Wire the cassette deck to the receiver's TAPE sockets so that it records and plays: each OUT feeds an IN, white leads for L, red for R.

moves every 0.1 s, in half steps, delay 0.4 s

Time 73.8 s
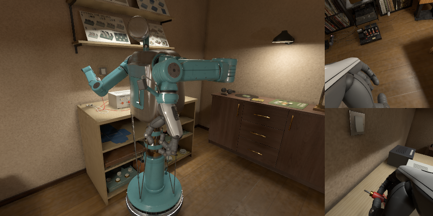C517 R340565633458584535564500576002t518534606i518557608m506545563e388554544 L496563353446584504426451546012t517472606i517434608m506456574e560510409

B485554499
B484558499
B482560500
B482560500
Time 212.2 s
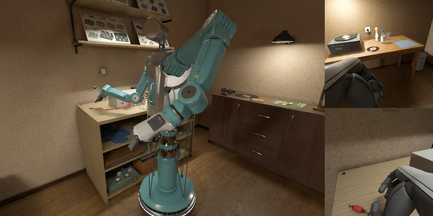C517 R349600613433574501502500600013t517527606i518567608m507543574e451577569 L481564360457581540568500573000t521456580i518452625m506456575e547477400

R486506499
R472514501
R458522500500502500500
R450528500
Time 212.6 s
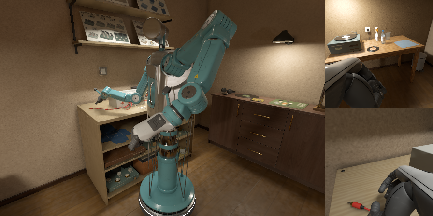C517 R349602613433574501502500600013t517527606i518567608m507543574e451577569 L481564360457581540568500573000t521456580i518452625m506456575e547477400

R448528500
R454526500
R470524501
R486520499
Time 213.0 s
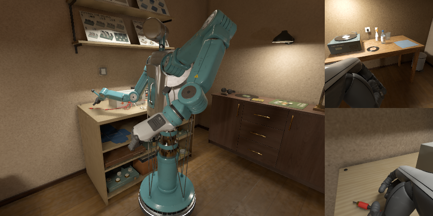C517 R342605613433574501503500600013t517527606i518567608m507543574e446575571 L481564360457581540568500573000t521456580i518452625m506456575e547477400

R496518500
R498518500500502500500
R498520500
R500516500
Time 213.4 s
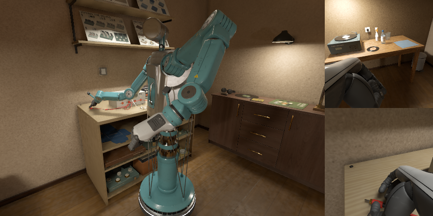C517 R334611613433574502503500600013t517527606i518567608m507543574e437569573 L481564360457581540568500573000t521456580i518452625m506456575e547477400

R502510500
hold
Rm499501501
Rt500503500i500497500
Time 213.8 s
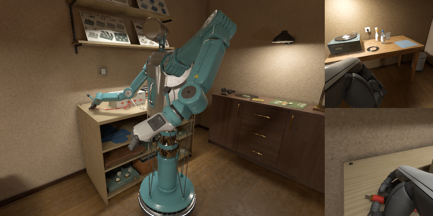C517 R333615613433574502503500600013t517527606i518567608m507543574e436568575 L481564360457581540568500573000t521456580i518452625m506456575e547477400

Rt500505500i500495500
hold
Ri500495500
Rt500502500i500495500
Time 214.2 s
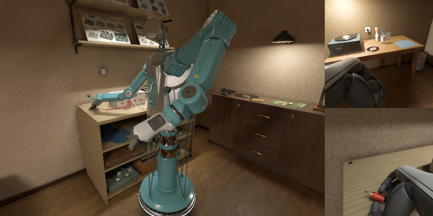C517 R334615613433574502503500600013t517527606i518567608m506543574e436568575 L481564360457581540568500573000t521456580i518452625m506456575e547477400

Ri500495500
Rt500502500i501495500
Rt500503500i500499500
Rt501502499i501497498
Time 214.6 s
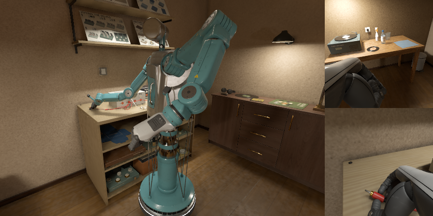C517 R334616613433574502503500600006t517532606i518561608m506544574e436568575 L481564360457581540568500573000t521456580i518452625m506456575e547477400

Rt501508496i501492495m500500498
R498502500t502513492i503486491m500500497
Rt502514492i503486491
Rt501511494i502489494m500500497
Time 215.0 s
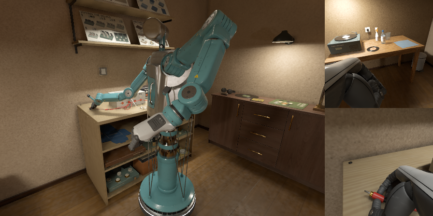C517 R334615613433574502503500600003t517533607i518559609m506544574e436568575 L481564360457581540568500573000t521456580i518452625m506456575e547477400

Rt501510495i502490495m500500497
hold
Rt500506497i501493497m500500497
Rm500500497
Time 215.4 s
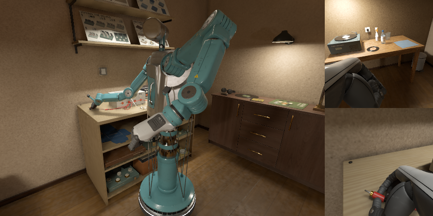C517 R334616613433574502503500600000t518535605i519556607m506544571e436568575 L481564360457581540568500573000t521456580i518452625m506456575e547477400

R500500500i501493497
Rt501506497m500500497
hold
hold
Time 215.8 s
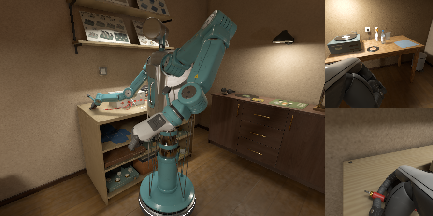C517 R333616613433574502503500600001t517535606i519557607m506544567e436568575 L481564360457581540568500573000t521456580i518452625m506456575e547477400

R500488500m500501498
R500474500
R502468500
R502464500
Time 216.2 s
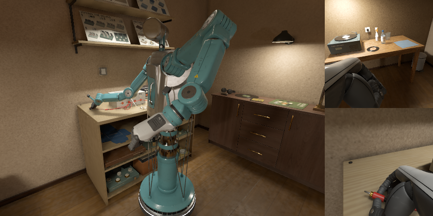C517 R334616613433574502503500600001t518535606i518557608m506544564e436568575 L481564360457581540568500573000t521456580i518452625m506456575e547477400

R504460500
R508454498
R518440499
R526424499
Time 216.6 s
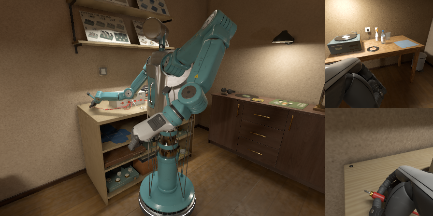C517 R334610613433574502504500600002t518535606i518557608m506545562e436569574 L481564360457581540568500573000t521456580i518452625m506456575e547477400

R530414499t501507497
R532410499t501509496i502491495
R532408499t501510495i502489494
R532408499t502512494i503488493
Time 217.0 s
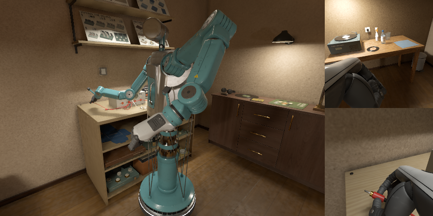C517 R336599613433574502503500600002t518535606i518557608m506545562e438570571 L481564360457581540568500573000t521456580i518452625m506456575e547477400

R528412499t502513493i503487492e492496502
R526422499t502515492i503486491e491496520
R520442499e491496520
R512460501t502516492i503485491
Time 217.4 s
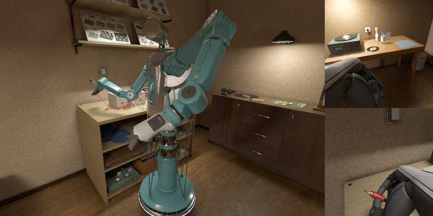C517 R344580613433574502503500600001t518535606i519557608m506545562e441571568 L481564360457581540568500573000t521456580i518452625m506456575e547477400

R504480500t502514493i503486492
Rt502510496i502490495
R500498500t501507497i501493497
hold
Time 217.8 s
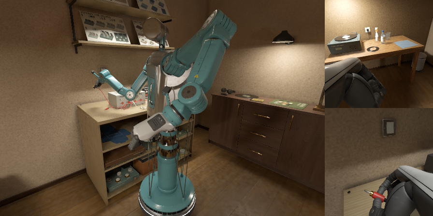C517 R349565613433574502504500600001t517535605i519556607m506545562e439570570 L481564360457581540568500573000t521456580i518452625m506456575e547477400

hold
Ri501492496
hold
hold
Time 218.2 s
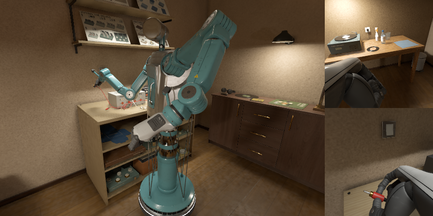C517 R349563613433574502504500600001t517535606i520557608m506545562e438570570 L481564360457581540568500573000t521456580i518452625m506456575e547477400

hold
hold
hold
hold
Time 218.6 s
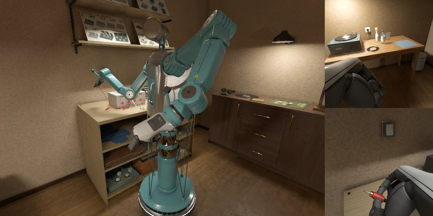C517 R349563613433574502504500600001t517534606i519557608m506545562e438570570 L481564360457581540568500573000t521456580i518452625m506456575e547477400

B500504500
B500515499
B500529498
B500542498
B500552498
B500557498
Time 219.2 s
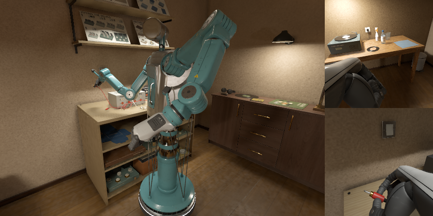C517 R349564612433574502504500600001t517534606i519557608m506545562e439570567 L481563360457581540568500573000t521456580i518452625m506456575e548477397

B500557497
B500553497
B500545498
B500534499
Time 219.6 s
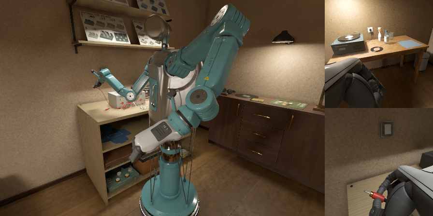C517 R355563597433574503504500600001t517534606i519557608m506545562e444570553 L485564343457581540568500573000t521456580i518452625m506456575e552477383

B500521499
B500508499
hold
hold
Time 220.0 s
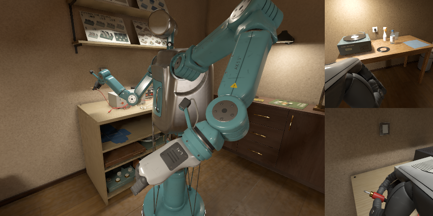C517 R362563574433574503505500600001t517535606i519557608m506545562e451570531 L491564320458581541569499572000t521456580i518452625m506456575e557477359

hold
Rt503507497
hold
hold
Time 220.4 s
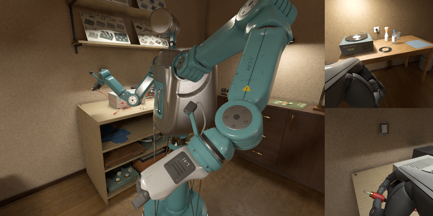C517 R364563570433574504505500600001t517535606i519557608m506545562e452570525 L492564315458581541569500572000t521456580i518452625m506456575e558477354

hold
hold
hold
hold
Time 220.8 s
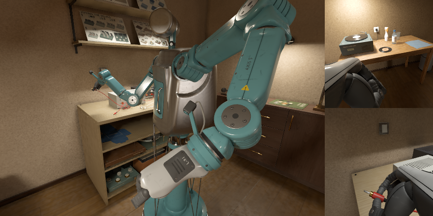C517 R364563570433574503505500600002t518534606i519557608m506545562e452570526 L492564316458581541569500572000t521456580i518452625m506456575e558477354

hold
hold
hold
hold
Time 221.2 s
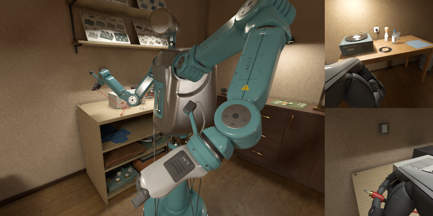C517 R364563570433574503505500600002t519534606i519557608m506545562e452570526 L492564315458581541569500572000t521456580i518452625m506456575e558477354

hold
hold
hold
hold
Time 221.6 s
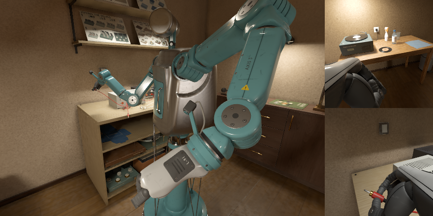C517 R364563570433574503505500600002t519534606i519557608m506545562e452570526 L492564315458581541569500572000t521456580i518452625m506456575e558477354

hold
hold
hold
hold
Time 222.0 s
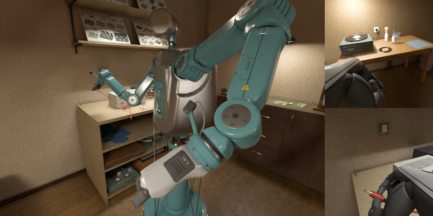C517 R364563570433574503505500600002t519534606i519557608m506545562e452570526 L492564315458581541569500572000t521456580i518452625m506456575e558477354

hold
hold
hold
hold
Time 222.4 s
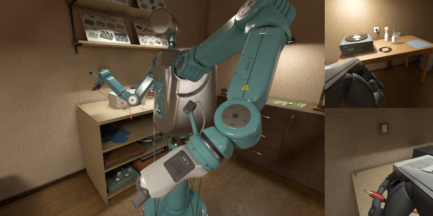C517 R364563570433574503505500600002t519534606i519557608m506545562e452570526 L492564315458581541569500572000t521456580i518452625m506456575e558477354

hold
hold
R500498502
R505492514498502500500
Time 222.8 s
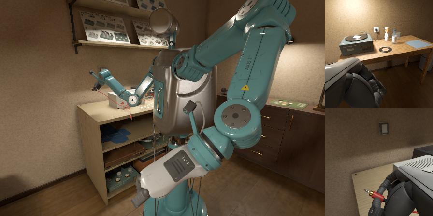C517 R364563570433574503505500600002t519534606i519557608m506545562e452570526 L492564316458581541569500572000t521456580i518452625m506456575e558477354

R514478537496508498500e484488505
R527462567492516498500e468476508
R544448596488522495500e455464518
R566438621484528495500e447452528
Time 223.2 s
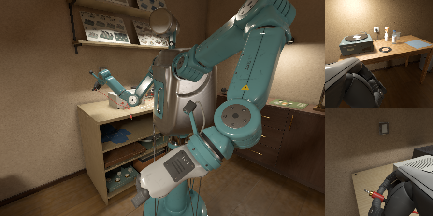C517 R364563570433574503505500600002t519534606i519557608m506545562e452570526 L492564315458581541569500572000t521456580i518452625m506456575e558477354

R596434639480534495500e442440537
R629442646476540497500t500508496i501492495e442432547
R658456642472544499500t501510495i502490494e449430554
R679482620470544501500t501512494i502488493e459434558
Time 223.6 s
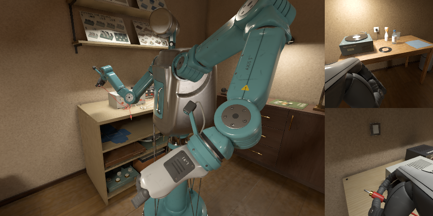C517 R371554587435576506518507598002t519534606i519556608m506545562e443562530 L492564315458581541569500572000t521456580i518452625m506456575e559477354

R684508589470542503500t501513493i502487492e474444553
R674532552470536503500t502515493i501486491e484458543
R653546521474530505500t503516492i500485490e491468530
R624554498478524505500e493478516
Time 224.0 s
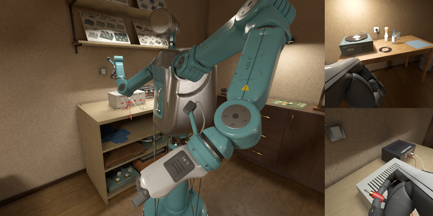C517 R400543617438578510545525586001t518534606i520556608m506545562e433548541 L492564315458581541569500572000t521456580i518452625m506456575e559477354

R593552482482518503500e494486506
R565542479488512501500e494492500
R541528482492508500500e496496498
R518512491e498498498
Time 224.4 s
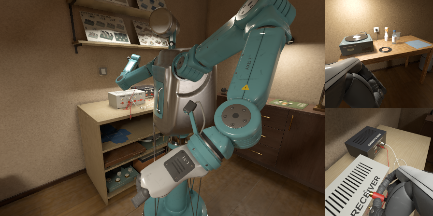C517 R435550626437577508562544565001t518535606i519556608m506545562e430541548 L492564316458581541569500572000t521456580i518452625m506456575e559477354

R506504498t502514493i503486492
Rt502510495i502490494
R500500500t501507497i501493496
hold
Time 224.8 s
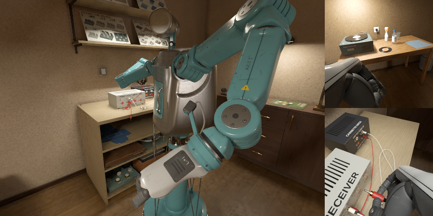C517 R447558622436576507566550556001t518535606i519556608m506545562e429539548 L492564315458581541569500572000t521456580i518452625m506456575e558477354

R500510500
R500528502498500498500
R498548502496498498500
R496568502496498498500
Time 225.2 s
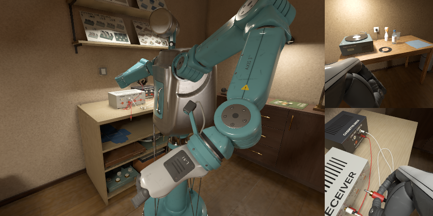C517 R448558622436577507566550556001t518534606i518556608m506545562e429539548 L492564316458581541569500572000t521456580i518452625m506456575e558477354

R498582502496498498500
R500586504496498496500i502492495
R498586504498496496500t501510495i502490494
R498586504498496496500t502512494i503489493
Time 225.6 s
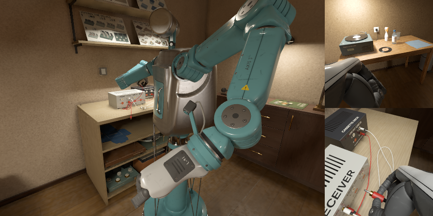C517 R448566622437577505566550556002t518534606i518556608m506545562e430543545 L492564316458581541569500572000t521456580i518452625m506456575e558477354

R498584502496498496500t502513493i503487492
R498584502496498496500t502514493i501486491
R498574502496498496500t503515492i498485490
R498556502
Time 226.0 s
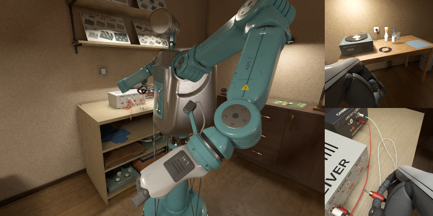C517 R447582623438579502566550556001t518534606i519556608m506545562e433548543 L492564316458581541569500572000t521456580i518452625m506456575e558477354

R500534502e506506498
R500514500t502512494i502488493e500498500
Rt501508497i501492496
Rt501507497i501493496
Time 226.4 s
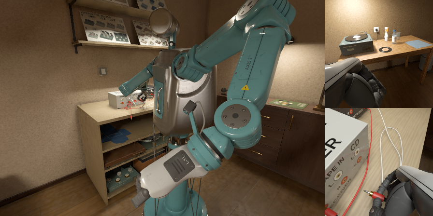C517 R447600623441580498566550556001t518535606i519556608m506545562e437555541 L492564316458581541569500572000t521456580i518452625m506456575e558477354

Ri499492496
Ri501492496
hold
R500500500500498500500
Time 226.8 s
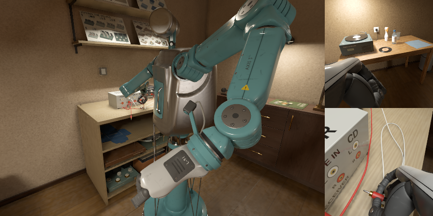C517 R447604623441581498566550556001t518535606i521556608m506545562e438555540 L492564315458581541569500572000t521456580i518452625m506456575e559477354

hold
hold
hold
hold
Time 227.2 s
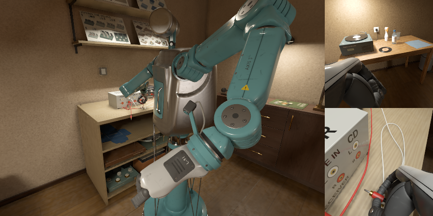C517 R447604623441581498566550556002t518534606i518557608m506545562e438555540 L492564316458581541569500572000t521456580i518452625m506456575e559477354

R492500510
R481502521502502502500
R475502529
R473502531504502502500
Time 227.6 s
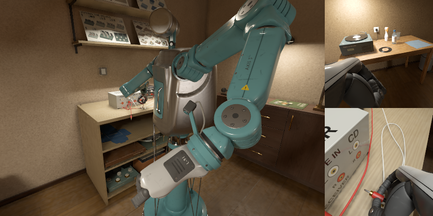C517 R447604623441581498566550556002t518534606i518557608m506545562e438555541 L492564316458581541569500572000t521456580i518452625m506456575e558477354

R475502529
R477502525504500502500
R481500519502500502500
R487500513
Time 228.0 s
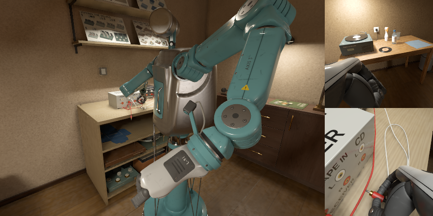C517 R443604627440580499566550556002t518534606i518557608m506545562e438555543 L492564316458581541569500572000t521456580i518452625m506456575e558477354

R492500510
R494500510
R494500510
R494500508
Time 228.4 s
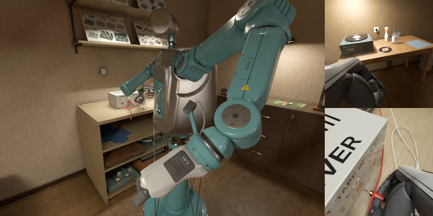C517 R439605633439579500565550557002t518534606i518557608m506545562e438554546 L492564316458581541569500572000t521456580i518452625m506456575e558477354

R496500506
Rt500509496i502491495
Rt501510495i502489494
Rt501512494i502488493
